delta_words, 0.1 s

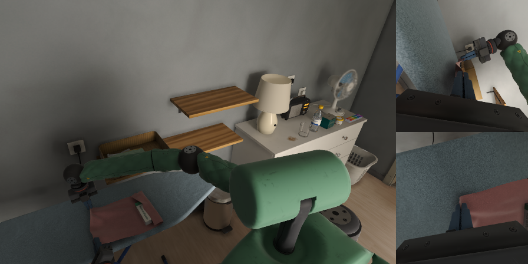R -471 948 827, 9 99 5, 86 -10 50, 2. L -378 951 646, -50 0 86, 44 -86 26, 2. Base. Camera 975, 2 53 85, 100 -4 0

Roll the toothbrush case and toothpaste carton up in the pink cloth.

R left 3 down 9 near 1 tipaway 0 close 2 L left 2 down 7 near 2 tipright 1 close 2 B500500500
